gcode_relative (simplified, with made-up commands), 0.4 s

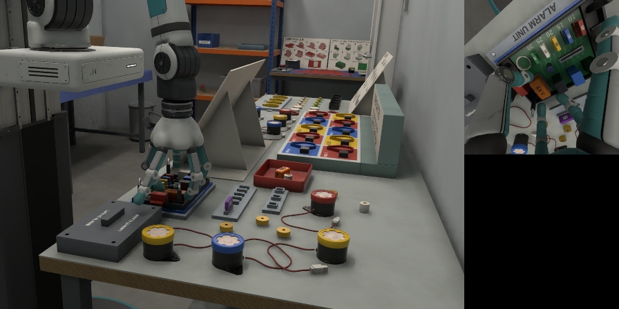R 398 -136 844, 0 0 -100, 100 7 0, 56, tips 0 -36 147, 112 -36 129, 21 29 147, -22 29 146, -112 -36 130. Base. Camera 718 -952 1168, -24 93 -28, 97 26 4

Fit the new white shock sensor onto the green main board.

G91 G1 X11.3 Y1.6 Z41.5 A0.0 B0.0 C0.0 S51.0
M100 (thumb) 0.0 3.8 0.0
M100 (middle) -1.9 -3.3 -0.1
M100 (ring) 2.2 -2.5 0.0
M100 (little) 1.0 0.7 1.0
